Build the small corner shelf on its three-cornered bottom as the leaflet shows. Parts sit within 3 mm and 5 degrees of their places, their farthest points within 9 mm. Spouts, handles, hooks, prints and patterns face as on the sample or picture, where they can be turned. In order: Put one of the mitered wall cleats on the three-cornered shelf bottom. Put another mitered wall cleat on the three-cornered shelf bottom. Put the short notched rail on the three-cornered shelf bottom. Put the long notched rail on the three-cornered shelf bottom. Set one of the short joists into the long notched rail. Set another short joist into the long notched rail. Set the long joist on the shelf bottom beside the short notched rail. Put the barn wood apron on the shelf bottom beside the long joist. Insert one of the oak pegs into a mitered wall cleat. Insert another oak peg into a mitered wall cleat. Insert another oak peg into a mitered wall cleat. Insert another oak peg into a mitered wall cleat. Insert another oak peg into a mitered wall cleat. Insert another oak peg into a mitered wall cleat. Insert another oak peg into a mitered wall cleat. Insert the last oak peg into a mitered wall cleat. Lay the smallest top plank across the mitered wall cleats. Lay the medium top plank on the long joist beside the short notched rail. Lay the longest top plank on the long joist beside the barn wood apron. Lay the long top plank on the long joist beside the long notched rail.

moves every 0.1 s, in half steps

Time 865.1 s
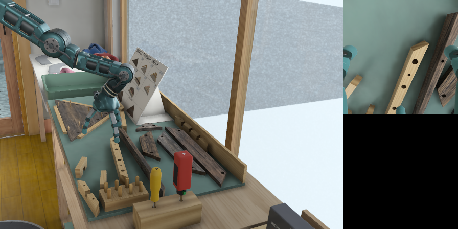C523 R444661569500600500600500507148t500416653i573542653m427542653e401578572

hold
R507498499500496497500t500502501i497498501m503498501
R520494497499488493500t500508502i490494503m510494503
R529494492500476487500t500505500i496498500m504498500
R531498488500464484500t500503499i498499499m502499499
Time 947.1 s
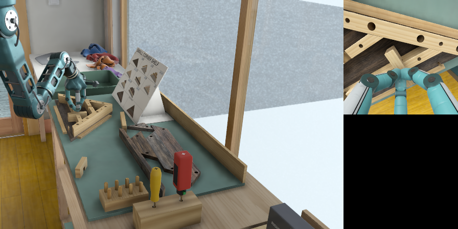C523 R401664630500600500439500421000t500494653i506503652m494503653e377633557

R495520504t500508495i491495494m510494493
R497522500t500503498i498499498m503498498
R499514498t500503498
R500514497t500511493i487492491m514492491
Rt500520487i476486482m524486481
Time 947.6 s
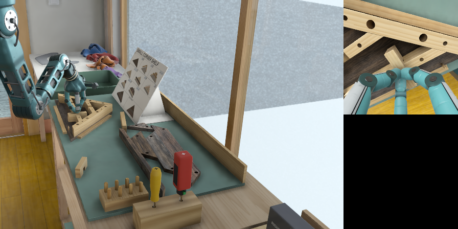C523 R400665630500600501439501421000t500494652i507504652m494504652e377633556

Rt500524484i472484477m528484476
Rm528484477
R500514497
R499518496500500500500
R499524496t500524485
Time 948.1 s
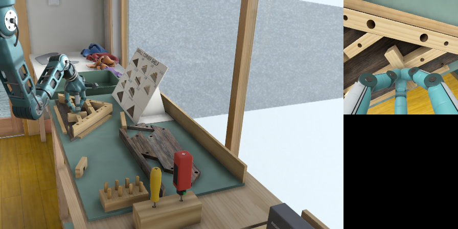C523 R400666630500600502439502421000t500494651i506503651m494503651e377633556

R499528496i473484478m529484477
R499528496
hold
hold
hold
R501526494
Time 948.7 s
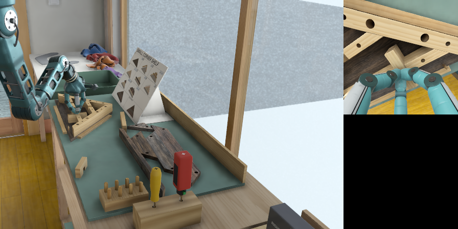C523 R400667630501600502439502421000t500494652i506503651m494503651e376634555

R501528494
R499530493
R499532493
hold
hold
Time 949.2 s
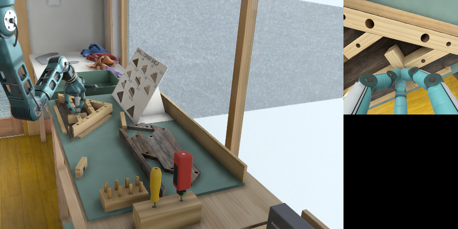C523 R400667630501600503439503421000t500494652i506503651m494503651e376634555

R500516497498500501500
R500504500500500500500
R500500500
R500498500
R500492500
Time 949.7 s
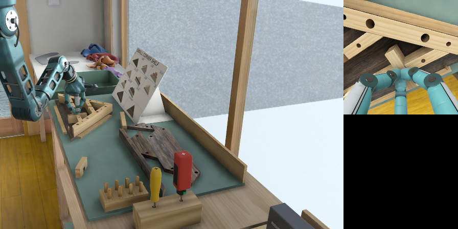C523 R400667630501600503439503421000t500494652i506503651m494503652e376634554

R500484500t500522487i475486481m526485480
R500476500t500524485i474485479m528484478
R500472500i473484478m528484477
R500468500t500514490i482490486m519489485
R500468500t500493498i502501497m498501496
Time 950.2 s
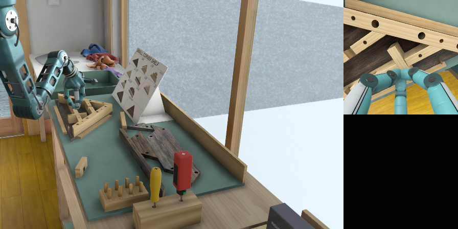C523 R400660630501600503439503421000t500494652i506503652m494503652e377633556

R500474500t500482501i516509501m484509500
R500482500t500485500i517510501m482510501
R500490500t500485501
Rt500492500
hold
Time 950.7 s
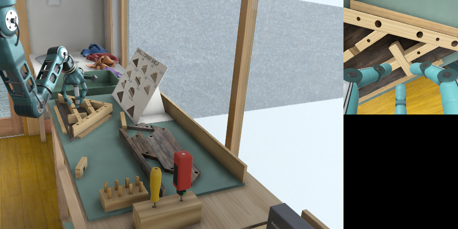C523 R400657630501600503439503421037t500473652i523513652m477513652e377632558

hold
hold
B500500493
B500500482
B499500468
R502500499 B499500455
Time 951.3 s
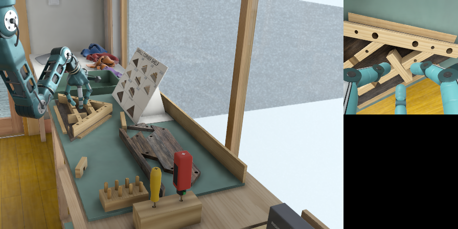C523 R406657627501600503434503425038t500472652i523513652m476514653e379632557

R503500498 B499500444
B499500434
B499500427
B499500422
B499500420
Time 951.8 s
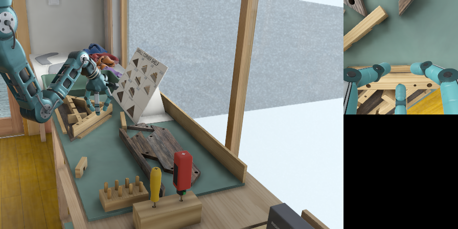C523 R431657610502600503418503443038t500472652i523513652m476514653e386632550

R502500499 B499500419
B499500421
B499500425
B498500432
R498500501 B499500440
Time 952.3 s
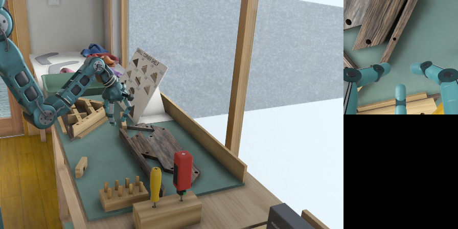C523 R451657586502600502406503467038t500472652i523513652m476514653e392632539

B499500450
B500500463
B499500476
R500500503
R498500504 B494500501
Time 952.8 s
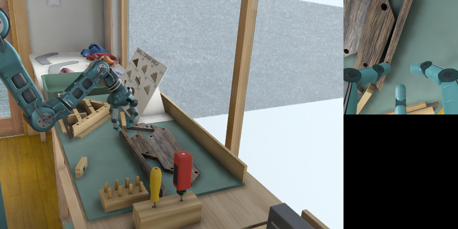C523 R457657576503600502403503476038t500472652i523513652m476514653e394632534

B484500512
B471499521
B459499530
B449498536
B441498541
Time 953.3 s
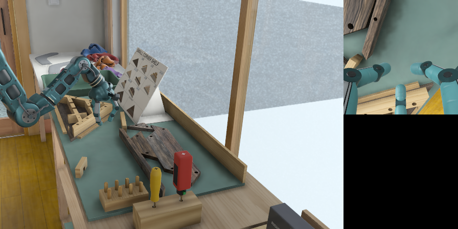C523 R437657588502600502405503469038t500472652i523513652m476514653e377632541

R496498501 B435497545
B432497547
B431497548
B434497546
B438497543
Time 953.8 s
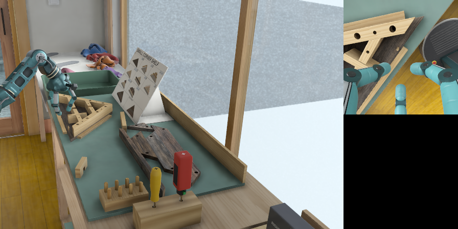C523 R385657610502600502413503452038t500472652i523513652m476514653e340632552

B446498538
B454499530
B466499523
B478499516
R507502499 B491500508
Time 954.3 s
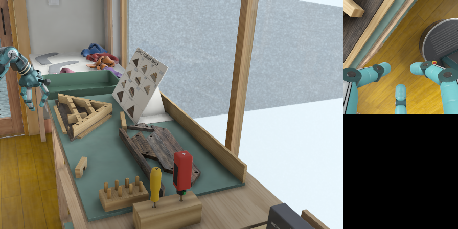C523 R358657616502600503417504444038t500472652i523513652m476514653e315632555

B505500506
B519500514
B533500526
R506502501 B544501537
B554502545
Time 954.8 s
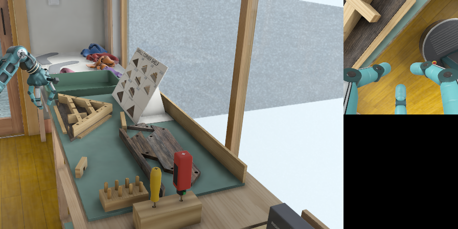C523 R365657622502600503420503440038t500472652i523513652m476514653e325632558

R502502503 B561503550
B566503552
B567503552
B565503550
B559503547
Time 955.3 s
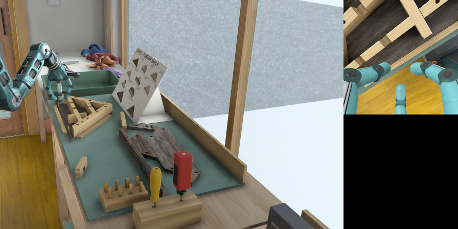C523 R381657643501600503434503425038t500472652i523513652m476514653e351632571

B551502540
B541502531
B529501522
B516501512
R496498495
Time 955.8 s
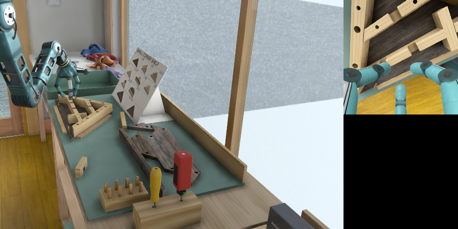C523 R386657654501600503441503419038t500472652i523513652m476514653e364632581

hold
hold
hold
hold
hold
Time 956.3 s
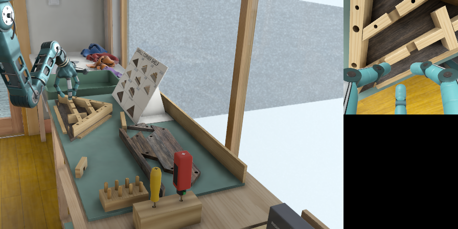C523 R386657653501600503441503420038t500472652i523513652m476514653e364632581

hold
hold
hold
hold
R508502484500508500500 B500500500
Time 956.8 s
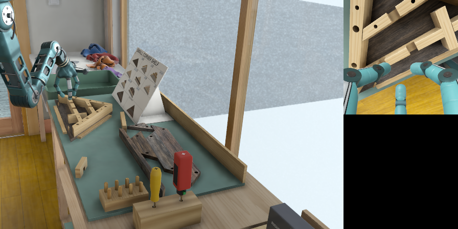C523 R386657653501600503440503420038t500472652i523513652m476514653e364632581

R516504462498518501500
R531508432500532503500
R540510409500542503500
R547510389498550504500
R550510376497556505500
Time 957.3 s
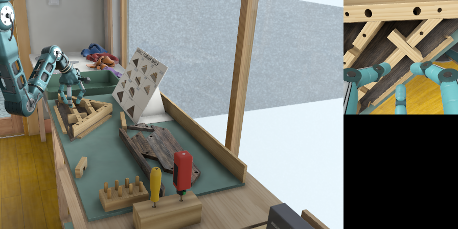C523 R394659635499600503420501440038t500472652i523513652m476514653e364636569

R552512372498560504500
R550512373497560502500
R550512373496560501500
R549512372496562501500
R548512370496562501500
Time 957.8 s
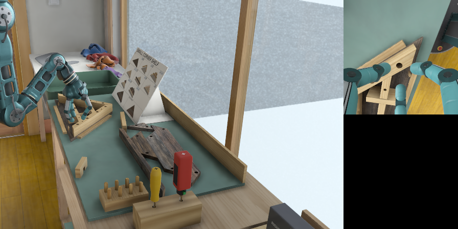C523 R408662599498600503400498495038t500472652i523513652m476514653e360638552

R545510370496562501500
R545510370496564501500
R545510370494564499500
R542510370494564499500
R541510368496564498500
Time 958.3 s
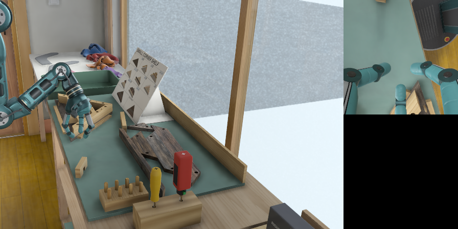C523 R418664566498600502413497550038t500472652i523513652m476514653e353638547

R541510368496564498500
R542510370496564498500
R538510378496558498500
R533508390496552498500
R525506416496538498500
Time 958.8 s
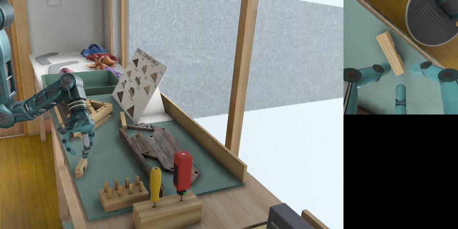C523 R427667535499600502449498586038t500472652i523513652m476514653e358638551

R518502442496526498500
R509502470497514500500
hold
R502500499
hold
hold
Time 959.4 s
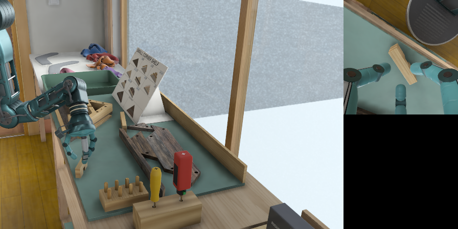C523 R429667530500600500456500590038t500472652i523513652m476514653e362638550

hold
R501516502
R501530502
R500534503
R500526500
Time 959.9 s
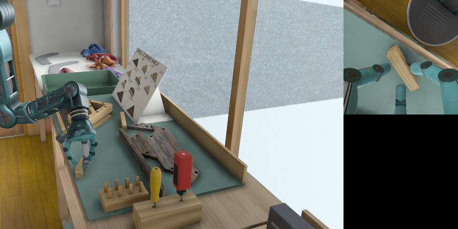C523 R429672530500600500456500590038t500472652i523513652m476514653e361638550

R500514500
R500506500
hold
Rt500503500i498499500m503499500
Rt500508500i493496500m507496500
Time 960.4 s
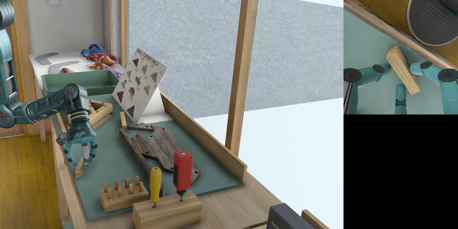C523 R429674530500600500456500590036t500474652i523513652m477513653e360638550

Rt500512500i490494500m510494500
Rt500511500i491495500m510495500
Rt500502499i497498498m504498498
Rt500503496i492496494m506496495
Rt500506495i489493492m509495493
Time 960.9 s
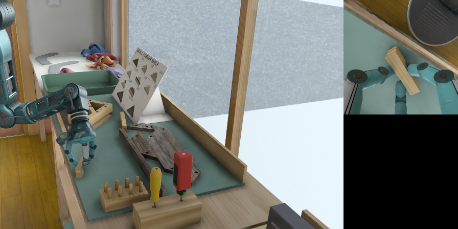C523 R429674530500600500456500590023t500481652i518511652m484509652e360638550

Ri489494494m508496495
Rt500507498i488493495m508496497
Ri489493495m508496497
Rt500506498m508496497
R500496500
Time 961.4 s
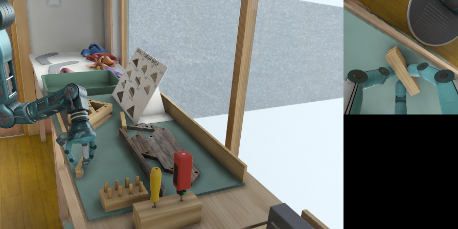C523 R429674530500600500456500590021t500482651i518511652m485509651e360638550

R498484501m508496496
R499470508500496500500t500506497i489494495m509495495
R493462533501486502500
R486460562500472503500
R472468594501458504500
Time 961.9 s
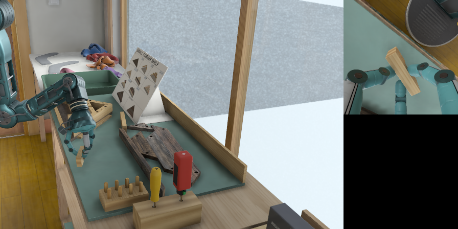C523 R427665539499600500445500583021t500483651i519511652m485509651e360638551

R461476612502448506500
R456478622502444506500
R457476623501442504500
R460476624501444504500
R460478624500444503500
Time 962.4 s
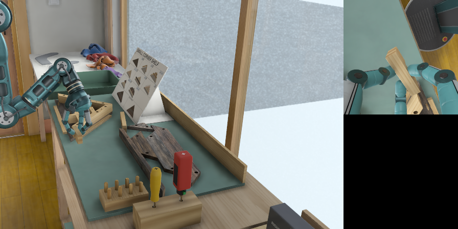C523 R417659569496600498412497547021t500483651i519511652m485508651e357638549

R461480625501444502500
R460484626501444502500
R458486628501444502500
R458488628501444502500
R461490628501444502500
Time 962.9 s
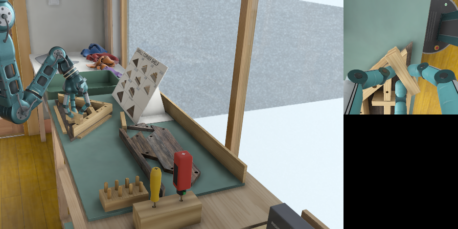C523 R406656601497600495400497499021t500483651i519511652m485508651e363638557

R463494627501446502500
R461496628502446503500
R461498628502446503500
R462500629502446503500
R462500629504446502500
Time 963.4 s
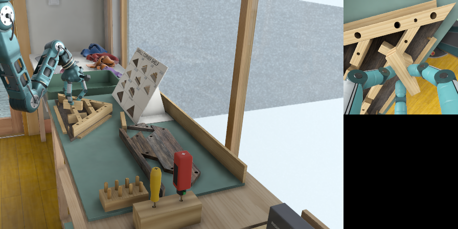C523 R396655634498600493412495453021t500483651i519511652m485508651e366634575

R461498628507446502500
R460496624508448501500
R460496614508454501500
R463502598509460498500
R472514568507472499500
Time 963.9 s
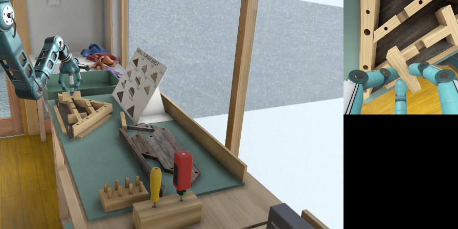C523 R387655660500600497435498424017t500486650i520512652m489506649e366628590

R484524538506484501500
R495520517
hold
hold
hold
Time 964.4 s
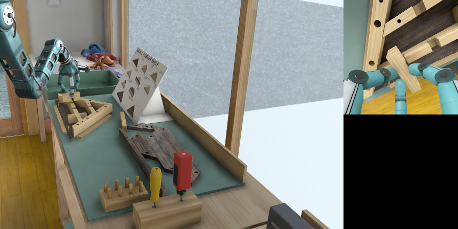C523 R385658665500600500441500419017t500486650i520512652m489506649e365627592

R501504502497502500500
R501506504494502499500
R499512506492502499500
R500518503492504499500
R500524503
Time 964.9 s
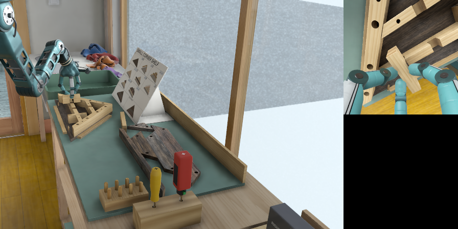C523 R385661666501600494439496421017t500486650i520512652m489506649e365626594

R500522500
R500514500
hold
hold
R500508497503500500500
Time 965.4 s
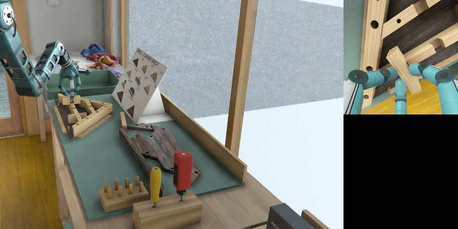C523 R385662666501600494439496421017t500486650i520511652m489506648e365626594

R500512497506498501500
R500516497506498501500
R500518497
R500516497501500502500
hold
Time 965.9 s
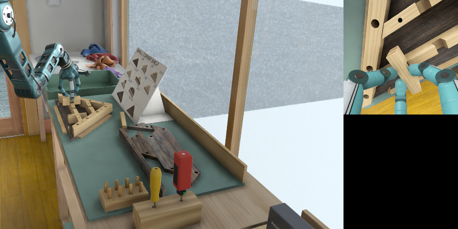C523 R385663666501600498439499420017t500486650i520511652m489506648e365627592

hold
R502506496500500500500
R502500496m504498499
Rt500499500i491495497m500500501
Rt500493502i497499499m494504502
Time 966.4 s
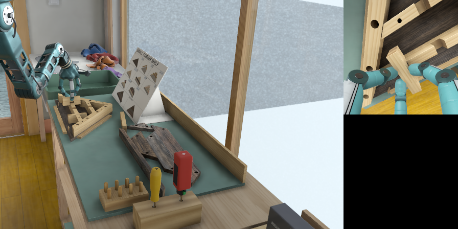C523 R385663666501600498439499421018t500485650i520512652m489507649e365628592

Rt500489502i502501500m489506503
Rt500489502m488507503
Rt500492502i503502501m490506503
R500498500t500497501i502501501m496502501
R500492500t500500501
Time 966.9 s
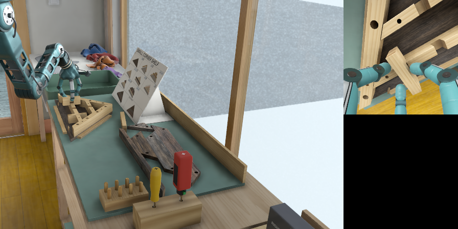C523 R385663666501600498439499421037t500473653i523513653m476514653e365628591

R500486500t500501500m501499500
R500480500
R500480500t500504500i497498500m502499500
R500484500t500506500i495497500m505497500
R502490499
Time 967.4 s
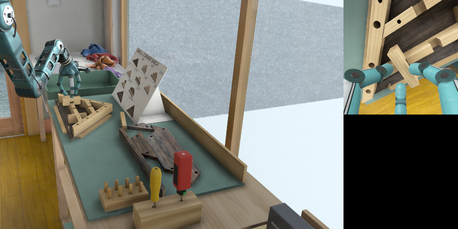C523 R385659666501600498439499421029t500478653i520512653m479512653e365627592

R502492496t500506500i495497500m505497500
R502492493503500500500t500506500i495497500m505497500
R504496492t500506500i495497500m505497500
R504500492503500500500t500506500i495497500m505497500
R503504495501500502500t500506500i495497500m505497500
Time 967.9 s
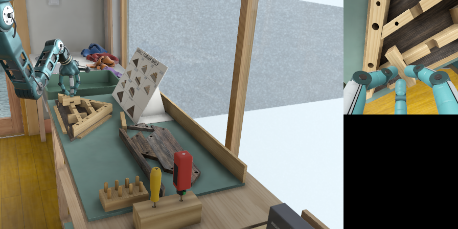C523 R386658664500600500439500420013t500487653i513508653m486508653e365628591

R500506497t500506500i495497500m505497500
R500504500t500506500i494497500m505497500
Rt500506499i494497499m505497499
Ri494497499m505497499
Rt500502499i497499499m502499499
R500500500t500505498i494497497m505497497
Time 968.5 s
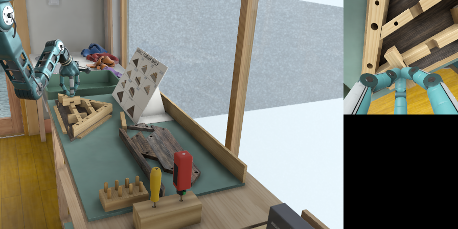C523 R386659664500600500439500420000t500493653i508504654m492505653e365628590

R500508500500502500500
R500516497
R499520496500502500500
R499524496500502500500i495497497
R500516500
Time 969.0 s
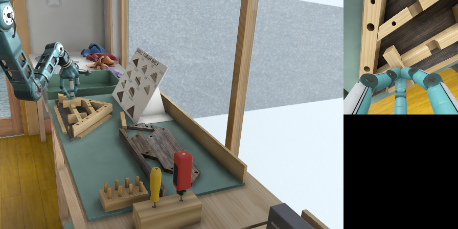C523 R386662664500600500438500421000t500493653i507504653m492504652e365629589

hold
Rt500512493i485491490m515492491
Rt500520487i475486481m524486482
Rt500524484i471483476m528484477
R498508497500496500500
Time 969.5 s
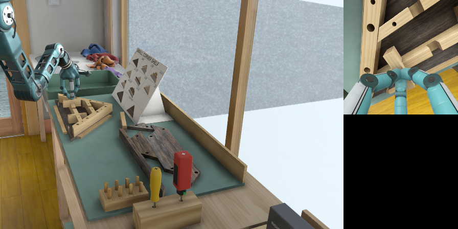C523 R386662664500600501438501422000t500494652i506503652m494503652e365629589

R498512497500494500500
hold
R498512497498498501500
hold
hold
R498512497498498501500
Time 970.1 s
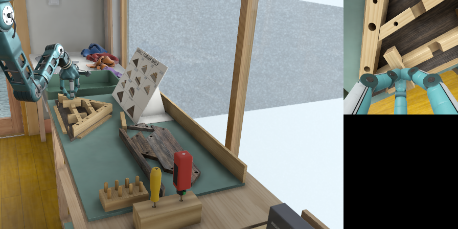C523 R386662664501600502440502420000t500494652i506503652m494503652e365629588

R498514497500496500500
R498514497500496500500
hold
hold
R498516497498498501500
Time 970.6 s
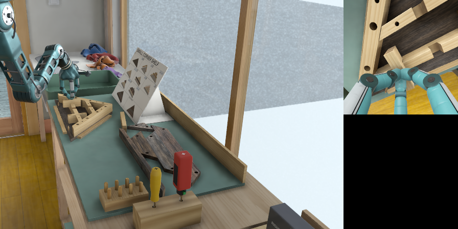C523 R386663664501600503442503419000t500494652i506503652m494503652e365630587

R498518497500496500500
hold
hold
R498520497498498501500
R498522497500496500500
